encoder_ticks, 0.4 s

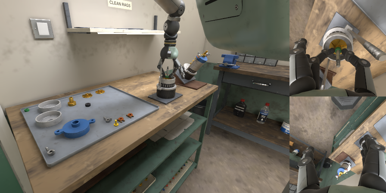R joints 140 36 -123 121 -70 33 79, 449 -185 362, 0 0 -100, 0 100 0, 126, tips 0 -75 145, 23 74 147, 0 74 147, -23 74 147. L joints 99 9 -120 70 -66 19 47, 616 79 138, -1 1 -100, 26 97 0, 17, tips 0 19 145, 23 -84 143, 0 -15 147, -23 -86 142. Torso joints 833. Base. Camera -153 219 343, 92 -2 -40, -2 -100 2
3645,2458,650,3420,1255,2429,2946,126,0,-75,145,23,74,147,0,74,147,-23,74,147,3177,2148,677,2840,1297,2262,2585,17,0,19,145,23,-84,143,0,-15,147,-23,-86,142,833,0,0,2048

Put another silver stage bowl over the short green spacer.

3645,2459,650,3421,1255,2429,2947,126,0,-75,145,23,74,147,0,74,147,-23,74,147,3217,2155,694,2857,1265,2284,2573,48,0,35,145,23,-100,131,0,-33,147,-23,-101,131,833,0,0,2048
